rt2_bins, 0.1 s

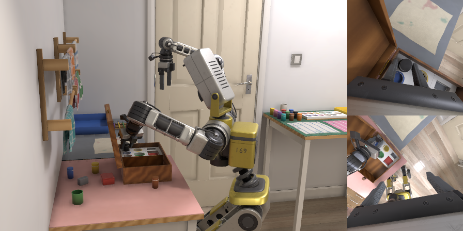R 357 -189 377, 0 0 -100, 0 -100 0, 110. L 516 -51 80, 42 -40 -82, -69 -73 0, 37. Base. Camera -196 1631 716, 26 -93 -25, -96 -27 2

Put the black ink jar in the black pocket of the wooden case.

0 128 128 128 128 128 128 0 128 128 128 128 128 128 157 128 128 128
